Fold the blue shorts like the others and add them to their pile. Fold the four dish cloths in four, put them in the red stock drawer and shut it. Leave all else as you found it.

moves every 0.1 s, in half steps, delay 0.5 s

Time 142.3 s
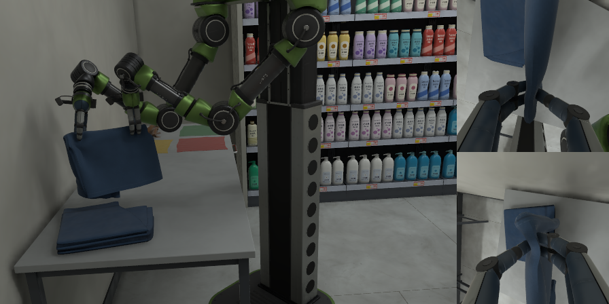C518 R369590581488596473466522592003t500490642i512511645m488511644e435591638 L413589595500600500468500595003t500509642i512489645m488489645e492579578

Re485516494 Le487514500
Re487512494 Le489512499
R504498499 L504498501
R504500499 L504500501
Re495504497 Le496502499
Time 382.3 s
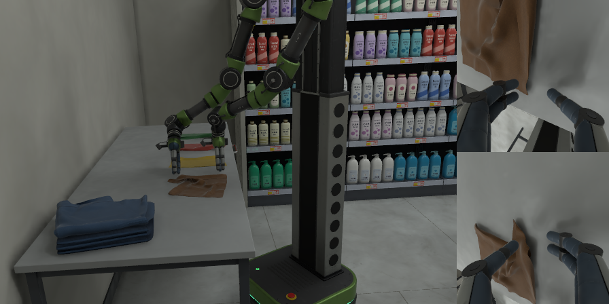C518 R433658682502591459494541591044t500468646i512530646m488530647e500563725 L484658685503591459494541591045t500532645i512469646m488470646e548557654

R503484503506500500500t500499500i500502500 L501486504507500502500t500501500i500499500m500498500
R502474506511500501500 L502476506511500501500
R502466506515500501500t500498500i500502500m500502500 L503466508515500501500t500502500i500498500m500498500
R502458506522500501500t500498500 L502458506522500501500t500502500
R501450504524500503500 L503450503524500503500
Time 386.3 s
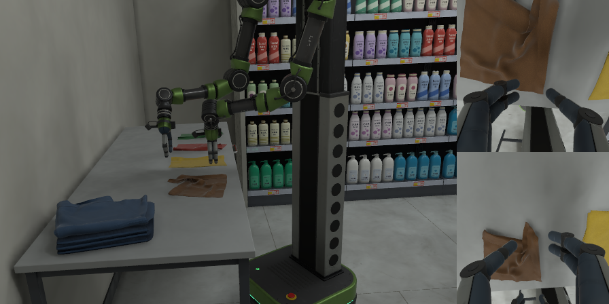C518 R426634672500600500495500600049t500466646i512532646m488532647e505564718 L475644668500600500493500600040t500529645i512471646m488472646e558563637

R501500497
hold
hold
hold
R506504498 L502500493
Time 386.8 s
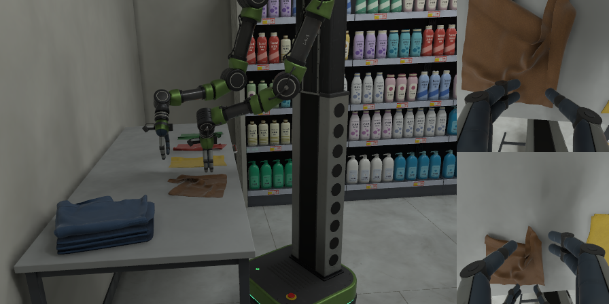C518 R424635670500600500496500600049t500466646i512532646m488532647e503563717 L472650662500600500493500600039t500529645i512472646m488472647e552561636

R509510497 L501500485
R515520495 L502500474
R519528494t500501500 L503502465
R523538492500498500500t500504499i500497500m500497500 L502506457500502500500
R525546492t500502500i500498500m500498500 L503510453
R522550490500496500500t500504500i500497500m500496500 L503514453500504500500
R520552491t500499500i500500501m500499500 L504518454
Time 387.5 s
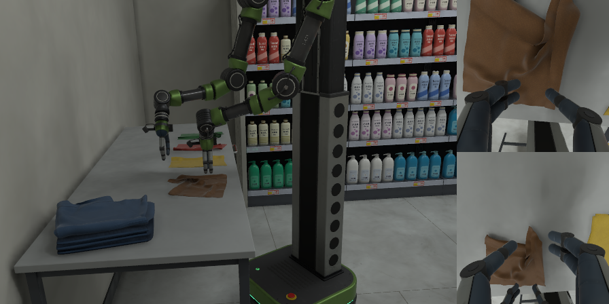C518 R424636670500600500496500600049t500466646i512532646m488532647e504563717 L471650661500600500493500600039t500529645i512472646m488472647e552561636

R517552494t500500501i500499500 L506520460500504500500
R511554496500498500500t500499500 L506522466
R508554499 L506526473
R504554499498498501500 L506530479
R502550499 L505532484
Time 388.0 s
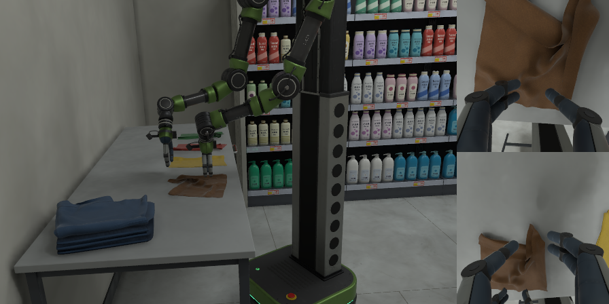C518 R428645668500600500495500600043t500469645i512530646m488530647e504563717 L472652652500600500495500600039t500529645i512472646m488472647e551561633

R503544501 L504532488
R503532501 L504528492
R504524501 L505522496
hold
R502506499
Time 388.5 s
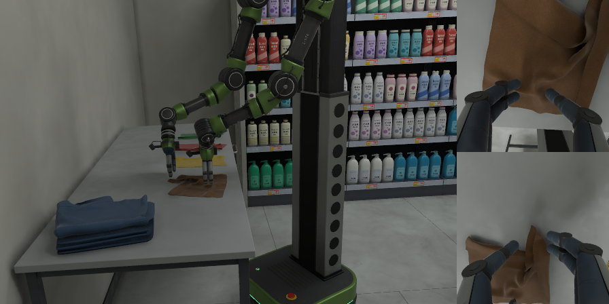C518 R430657667500600500493500600044t500469645i512530646m488530647e500562715 L472658646500600500496500600039t500529645i512472646m488472647e548559631

L502500499
hold
hold
hold
L502500499
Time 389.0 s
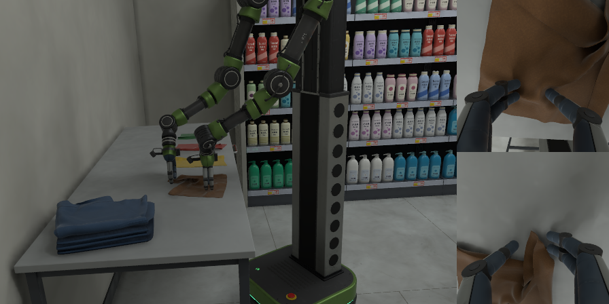C518 R430663667500600500493500600044t500469645i512530646m488530647e496561713 L473663645500600500496500600039t500529645i512472646m488472647e544558630

R503500501 L502502499
R504502501 L503504501
R503504501 L503504501
R502504499 L503506501
R502506499 L504506499
